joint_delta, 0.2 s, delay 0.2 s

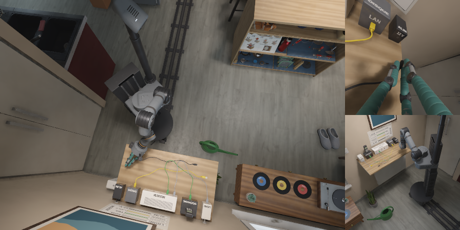R joints -56 116 45 129 45 -65 104, 314 -376 81, 7 -87 -49, 5 -49 87, 15. Torso joints 850. Base. Camera 567 -62 1368, -23 13 -96, 66 75 -6

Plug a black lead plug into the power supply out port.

R625563519497118487548485 T505
